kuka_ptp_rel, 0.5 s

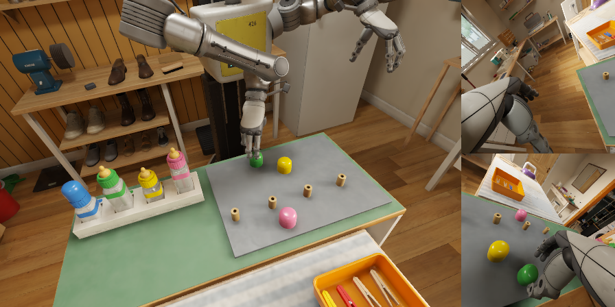R joints 105 49 -106 120 -109 85 -44, 518 -166 917, 0 0 -100, 73 -69 0, 57, tips 13 14 134, 26 88 135, 7 87 135, -11 43 71. L joints 79 77 -57 143 72 -98 98, 530 243 1096, 0 0 -100, -96 -29 0, 104, tips 9 10 133, 25 -112 135, 7 -113 135, -11 -113 131. Torso joints 666. Base. Camera 1024 -445 1413, -70 26 -66, 42 90 -9

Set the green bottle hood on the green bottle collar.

R: PTP_REL {A1 -0.11, A2 0.23, A3 -0.11, A4 0.21, A5 -0.22, A6 -0.07, A7 0.04}
R: GRIP(57.5)
